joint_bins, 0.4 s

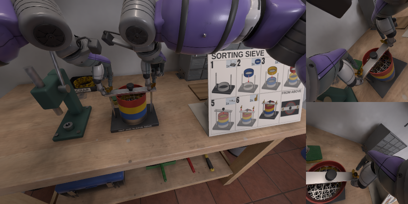R joints 142 28 -97 102 -107 98 -78, 555 -85 165, 0 0 -100, 86 -52 0, 21, tips 15 22 124, 15 72 126, 7 44 67, -10 41 60. L joints 145 39 -102 106 81 -64 52, 559 70 165, 0 0 -100, -94 33 0, 22, tips 15 -20 124, 15 -71 125, 7 -44 66, -10 -41 60. Torso joints 371. Base. Head -11 39. Camera 188 -17 382, 76 -15 -63, -20 -98 0

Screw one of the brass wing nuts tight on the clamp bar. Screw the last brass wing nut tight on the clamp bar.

128 129 128 130 128 129 129 67 128 128 128 128 128 128 127 128 133 128 128 130 129 128 128 131 127 127 131 69 128 127 128 128 128 128 128 128 133 128 129 130 128 128 128 128 128 128
